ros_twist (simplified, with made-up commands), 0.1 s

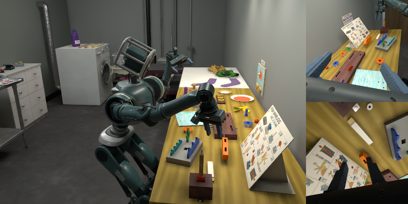R 594 -379 214, 14 31 -94, -96 28 -5, 42. L 253 327 341, 69 -67 -27, -71 -55 -44, 110. Base. Camera 771 -1425 709, -38 87 -32, 92 39 -3

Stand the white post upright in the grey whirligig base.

right_twist: {linear: {x: 0.012, y: -0.013, z: -0.083}, angular: {x: -0.37, y: 0.07, z: 0.55}}
right_gripper: {position: 0.042}
left_twist: {linear: {x: 0.000, y: 0.000, z: 0.000}, angular: {x: 0.00, y: 0.00, z: 0.00}}
left_gripper: {position: 0.110}
cmd_vel: {linear: {x: 0.000, y: 0.000}, angular: {z: 0.00}}
